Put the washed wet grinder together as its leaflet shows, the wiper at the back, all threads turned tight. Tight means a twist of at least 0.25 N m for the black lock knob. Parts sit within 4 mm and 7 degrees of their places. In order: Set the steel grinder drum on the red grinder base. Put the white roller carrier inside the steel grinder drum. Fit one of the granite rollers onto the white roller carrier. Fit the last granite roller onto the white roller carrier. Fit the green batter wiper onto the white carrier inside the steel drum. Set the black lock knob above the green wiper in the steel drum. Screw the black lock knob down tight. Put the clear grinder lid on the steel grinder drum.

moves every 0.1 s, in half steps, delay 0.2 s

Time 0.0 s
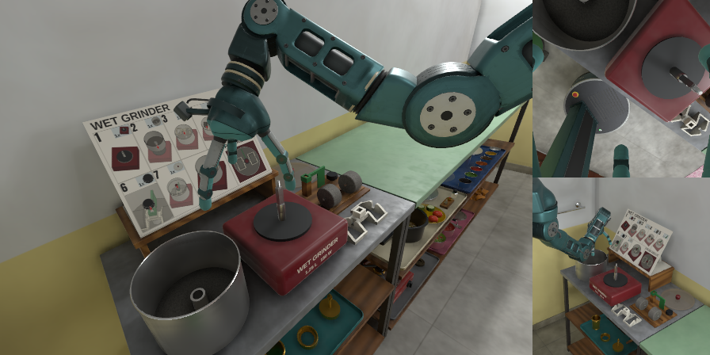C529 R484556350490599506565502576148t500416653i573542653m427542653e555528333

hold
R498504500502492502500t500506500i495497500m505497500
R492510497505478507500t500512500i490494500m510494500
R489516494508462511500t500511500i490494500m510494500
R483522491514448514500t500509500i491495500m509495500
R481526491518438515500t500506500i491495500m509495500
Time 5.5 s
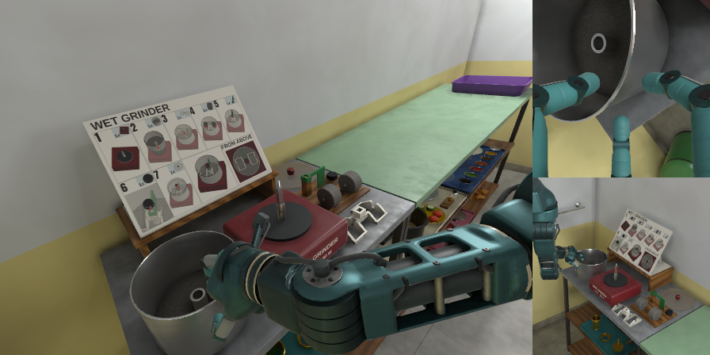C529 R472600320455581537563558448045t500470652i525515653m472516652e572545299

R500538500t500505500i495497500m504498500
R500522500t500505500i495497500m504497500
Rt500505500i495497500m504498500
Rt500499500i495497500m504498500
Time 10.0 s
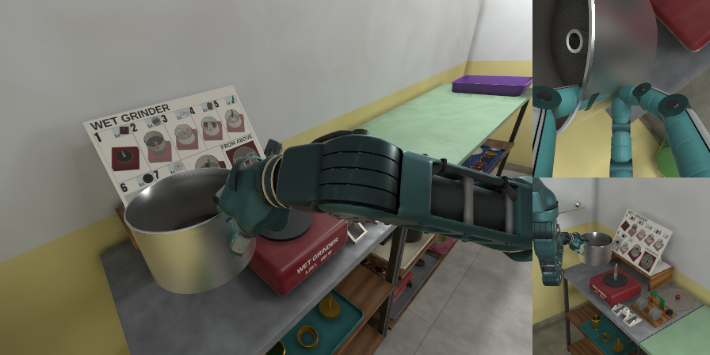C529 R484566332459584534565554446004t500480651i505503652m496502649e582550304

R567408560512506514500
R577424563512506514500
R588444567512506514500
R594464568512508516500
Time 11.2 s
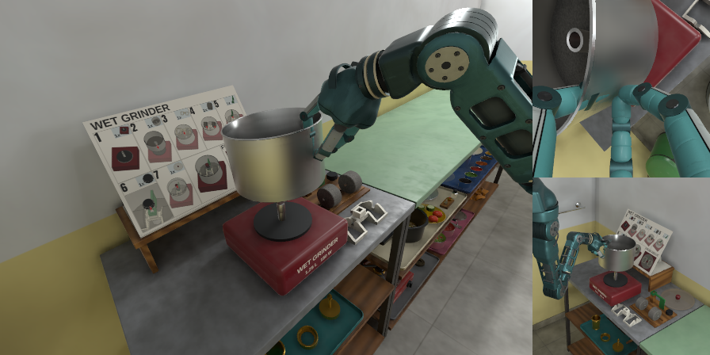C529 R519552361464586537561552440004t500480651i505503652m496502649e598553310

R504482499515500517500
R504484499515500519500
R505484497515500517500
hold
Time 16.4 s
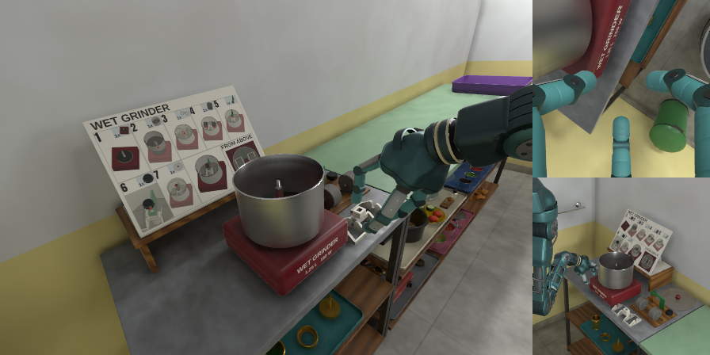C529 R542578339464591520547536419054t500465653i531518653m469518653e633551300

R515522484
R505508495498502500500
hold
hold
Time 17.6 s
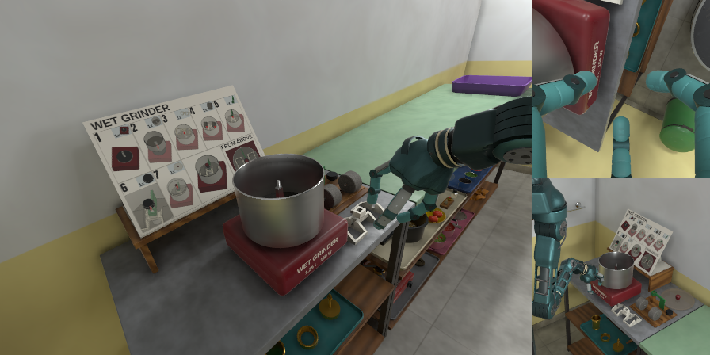C529 R552583359468592521531531410054t500465653i531518653m469518653e637550311

B538498441
B530499453
B520499470
B509500486
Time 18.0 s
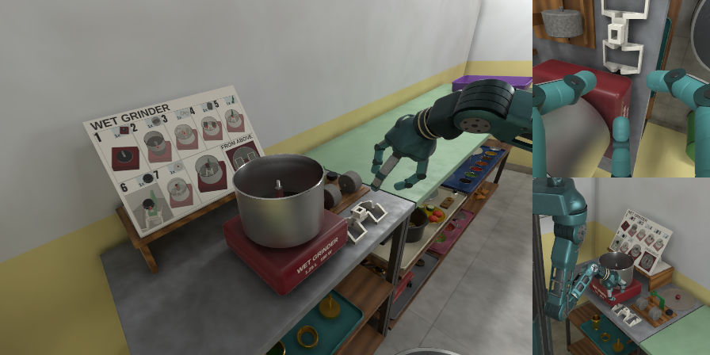C529 R563584385472593526515531406054t500465653i531518653m469518653e638550322

R497500493
R497498493
hold
hold
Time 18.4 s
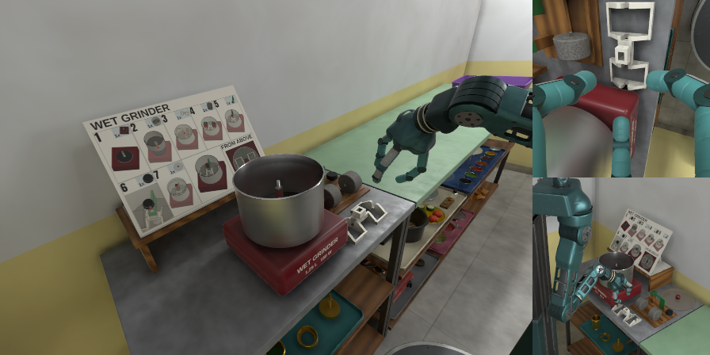C529 R565584388473592527513531406054t500465653i531518653m469518653e639550324

hold
hold
hold
hold
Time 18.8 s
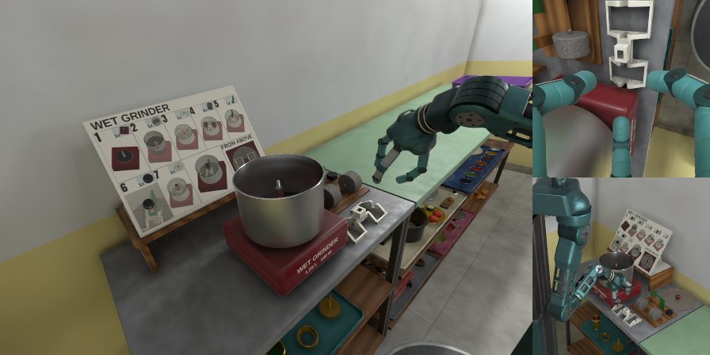C529 R565583389473592527513531406054t500465653i531518653m469518653e639550324

hold
R498504502
R490524511493500493500
R481546519486500486500
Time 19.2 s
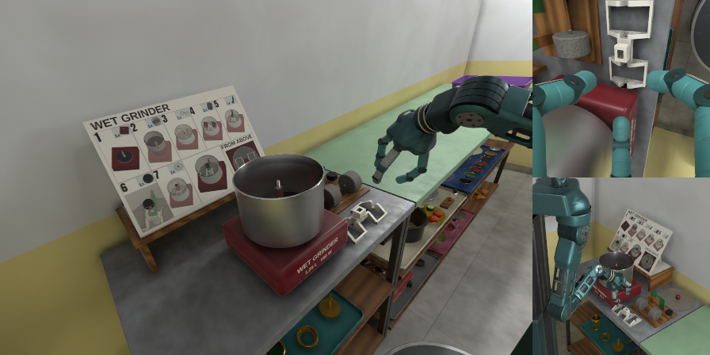C529 R565584388473592527513531406054t500465653i531518653m469518653e639550324

R469570529479500480500
R462586534476498476500
R460590536474498473500
R464582533478500476500
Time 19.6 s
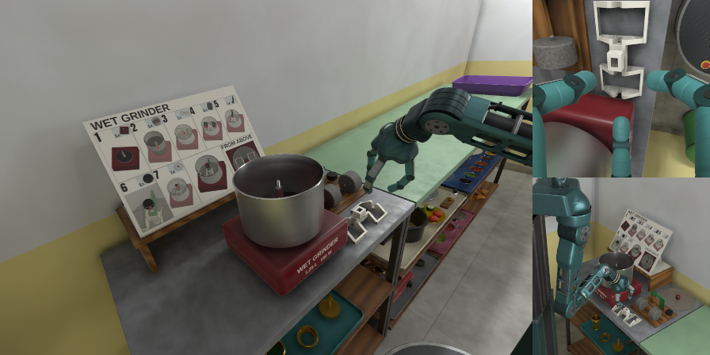C529 R560597393485598514516517403054t500465653i531518653m469518653e625554331

R473562526483500483500
R483542517488500488500
R493522507
R498508502498500498500
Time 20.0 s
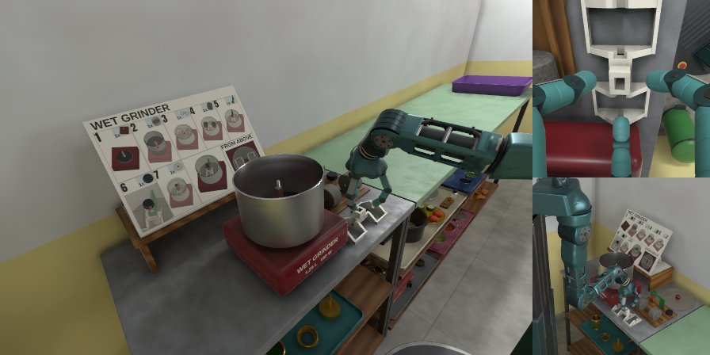C529 R554611398499600501518501402054t500465653i531518653m469518653e611554341

hold
R500498500
R500502500t500503500i497498500m503498500
R500514500t500505500i495497500m505497500
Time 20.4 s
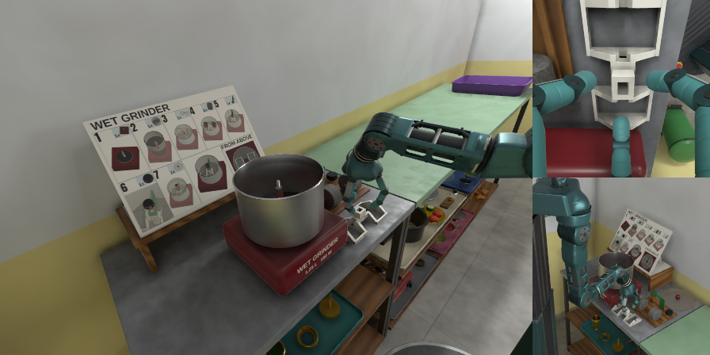C529 R554612398500600500518500402054t500465653i531518653m469518653e610554342

R500528500t500505500
R500530498t500505500i495497500m505497500
R500526500t500505500i495497500m505497500
R500514500t500505500m505497500
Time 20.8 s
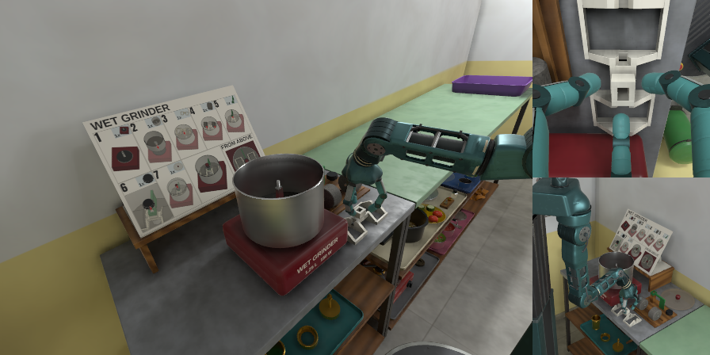C529 R554616398500600500518500402043t500470653i526515653m474515653e610554342

R502506500t500505500i495497500m505497500
Rt500505500i495497500m505497500
Rt500505500i495497500m505497500
Rt500505500i500500499m501500500
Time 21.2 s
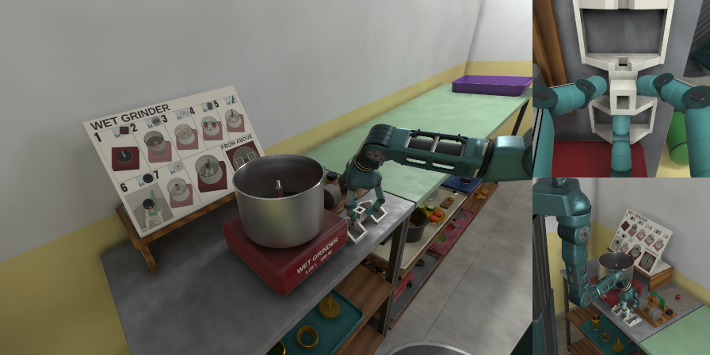C529 R554618398500600500518500402030t500477653i521512653m480512653e610554342

Rt500501500i498499499m502499499
R500500500t500513494i482490491m518490490
Rt500524486i467481478m533481477
Rt500533478i460477466m540477465
Rm538478468
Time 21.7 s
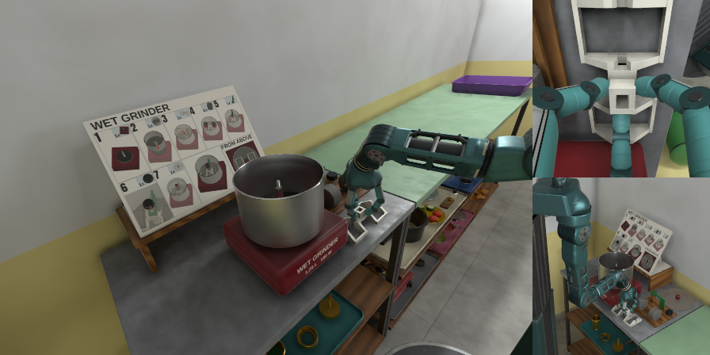C529 R554618398500600500518500402024t500480652i518511652m483510652e610554342

Rt500531480m536479469
hold
R500496500
R500476500
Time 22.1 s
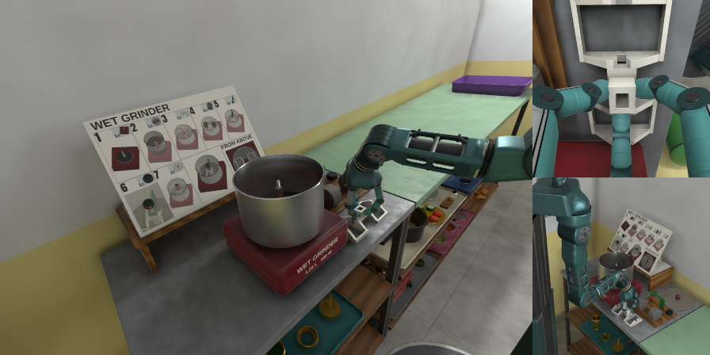C529 R554618398500600500518500402021t500481651i518510652m485509651e610554342

R500452500
R499428504
R499412506500502502500
R496402510
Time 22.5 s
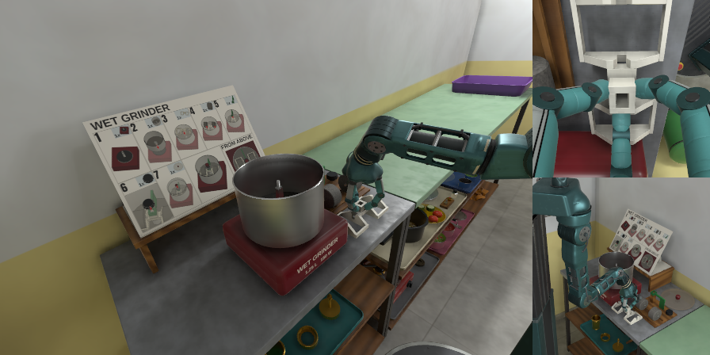C529 R554610399500600500518500402021t500481651i518510652m485509651e610554342

R494398511500502502500
R491392515500502502500
R490388514499502504500
R487386516499502504500
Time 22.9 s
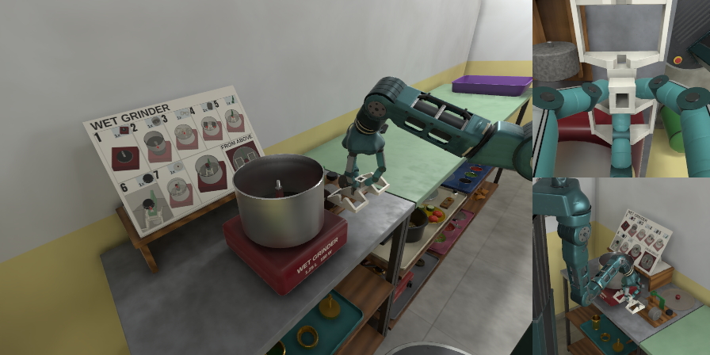C529 R553589401498600500516501401021t500481651i518510652m485509651e606554345

R484386514499502504500
R472390508500502502500i461477467m536480470
R456400497500502500500
R430424480
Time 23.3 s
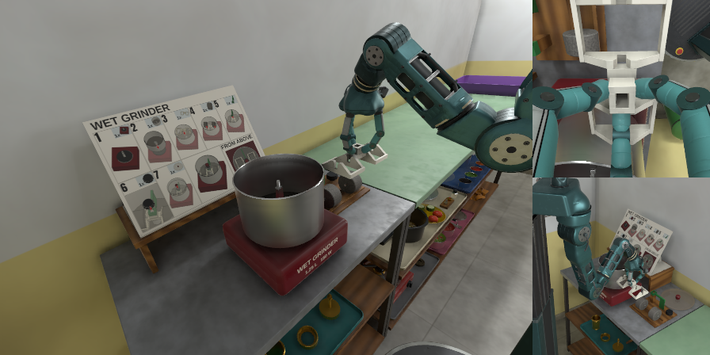C529 R549566403495600501515501401021t500481651i518510652m485509651e594550354

R410450465500500498500
R398474453
R395488446501498496500
R396494444499498496500
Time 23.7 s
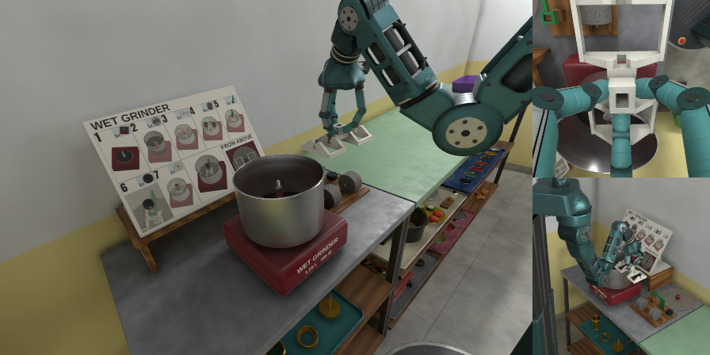C529 R532554397496600501515501401021t500481651i518510652m485509651e578544358

R397496447499498496500i462476467m536480471
R397502447i462476467m536480471
R401510449500498498500i462476467m536480471
R421534463i462476467m536481471
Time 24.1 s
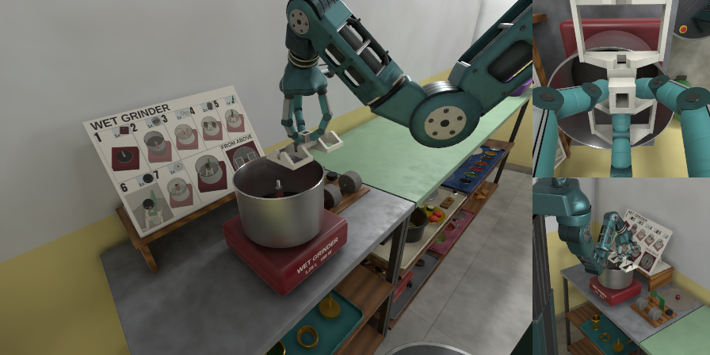C529 R511553386500600500516500401021t500481651i518510652m485509651e564536353

R449556479t501531480i462476467m536481471
R477562492t501531480i462476467m536481471
R494548499t501531480i462476467m536481471
R502526502t501531480i462476467m536481471
